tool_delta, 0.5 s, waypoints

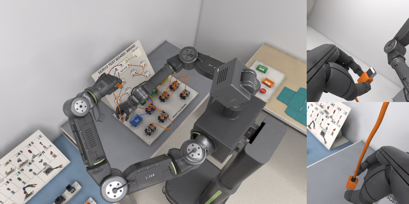R -186 1052 588, -10 90 -42, -95 4 31, 19, tips 12 17 105, 13 61 106, 6 36 62, -8 34 56, -18 33 50. L -149 679 532, 26 74 62, -59 63 -50, 6, tips 16 -25 104, 16 -49 106, 5 -38 53, -9 -36 47, -18 -35 43. Base. Camera 2067, -1 84 55, 100 2 0

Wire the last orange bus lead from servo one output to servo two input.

R507500503500500500501t500500500i500500500m500500500r500500500l500500500 L500500500500500500494t500483494i500518492m500500500r501501500l501501500 B500501500
